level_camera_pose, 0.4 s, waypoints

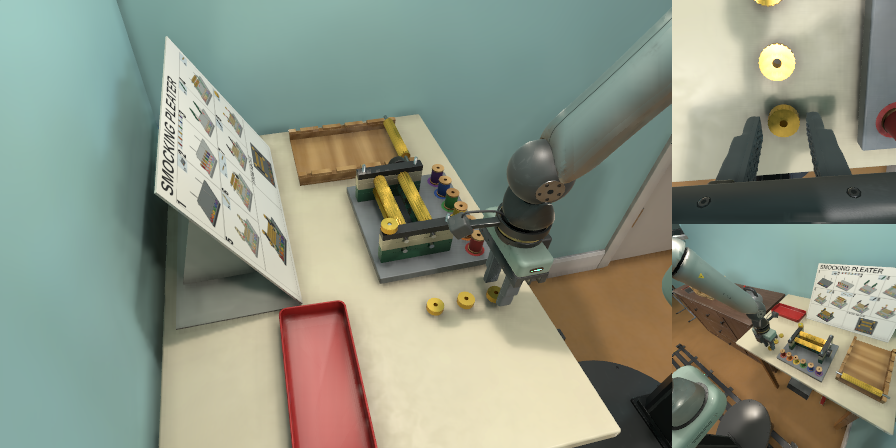R 241 583 444, 0 100 0, -21 0 98, 35. Camera 612, -1 71 71, 100 1 0
R560646361500600500479500598035

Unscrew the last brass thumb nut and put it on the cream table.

R555634363500600500544500590035
